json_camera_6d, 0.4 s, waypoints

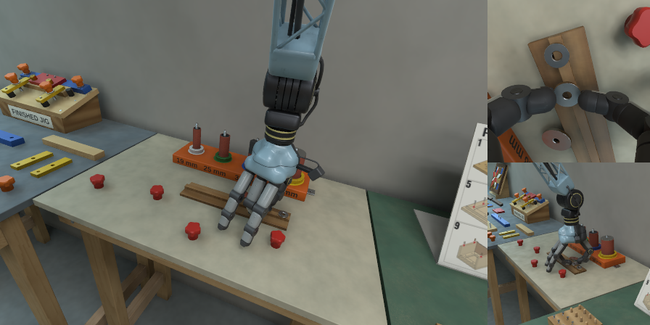R 51 106 569, -11 86 49, -63 32 -71, 21, tips 0 -25 158, 30 110 168, 0 19 160, -30 110 168. Camera 384, 12 -86 -49
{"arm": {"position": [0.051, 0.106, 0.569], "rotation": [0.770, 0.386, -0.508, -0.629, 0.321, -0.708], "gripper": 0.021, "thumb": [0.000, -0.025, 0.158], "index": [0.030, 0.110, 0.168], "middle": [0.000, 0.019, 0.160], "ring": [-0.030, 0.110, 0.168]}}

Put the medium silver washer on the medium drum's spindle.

{"arm": {"position": [0.052, 0.094, 0.562], "rotation": [0.767, 0.384, -0.514, -0.633, 0.317, -0.706], "gripper": 0.006, "thumb": [0.000, -0.017, 0.155], "index": [0.030, 0.103, 0.172], "middle": [0.000, 0.008, 0.155], "ring": [-0.030, 0.099, 0.174]}}
